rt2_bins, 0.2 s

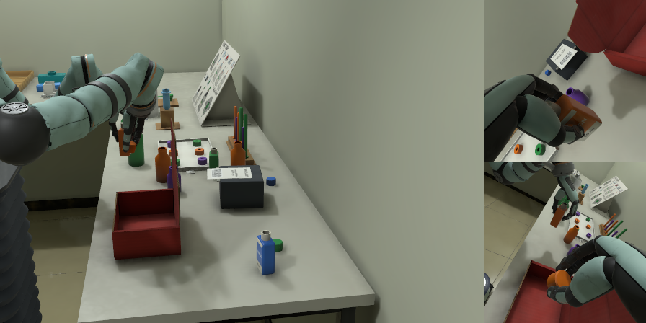R 444 -95 1004, -27 6 -96, 25 97 -1, 20, tips 12 22 105, 18 54 105, 4 55 105. L 424 172 935, 0 -2 -100, -98 20 0, 24, tips 13 -20 104, 18 -56 105, 4 -56 106. Base. Camera 500 -1278 1383, 15 93 -34, 99 -16 0

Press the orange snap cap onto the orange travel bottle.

0 125 145 102 129 129 122 240 128 128 128 128 128 128 128 128 128 127 97 107 129 128 130 227 128 128 128 128 128 128 128 128 128 128 128 128
